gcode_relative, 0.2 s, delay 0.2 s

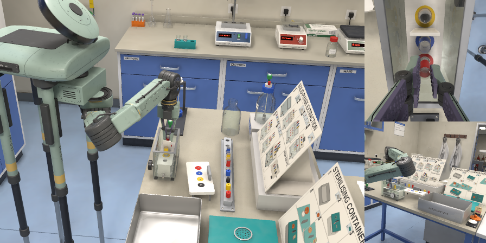R 519 46 123, 0 0 -100, -98 -21 0, 13. Base. Camera 992 -1361 1026, -25 84 -49, 95 30 3

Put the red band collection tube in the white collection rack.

G91 G1 X0.0 Y0.0 Z0.0 A0.0 B0.0 C0.0 S28.7
